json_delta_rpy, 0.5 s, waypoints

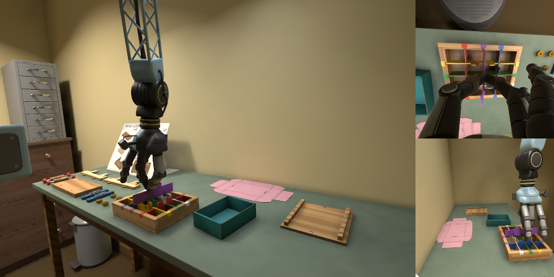R 499 -2 904, -2 12 -99, 9 99 12, 0, tips 0 -11 175, 30 97 176, 0 9 177, -30 95 176. Base. Camera 47 -538 1122, 82 56 -13, 55 -83 -5

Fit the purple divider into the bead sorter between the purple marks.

{"arm": {"position": {"x": 1.6, "y": 0.1, "z": -11.2}, "rotation": {"roll": -0.1, "pitch": -1.7, "yaw": 0.0}, "thumb": {"thumb_x": 0.0, "thumb_y": 12.8, "thumb_z": -6.0}, "index": {"index_x": 0.0, "index_y": -0.4, "index_z": 0.2}, "middle": {"middle_x": 0.0, "middle_y": -20.0, "middle_z": -10.0}, "ring": {"ring_x": 0.0, "ring_y": -0.4, "ring_z": 0.2}}, "base": {"forward": 0.1, "left": 0.0, "turn_left": 0.0}}
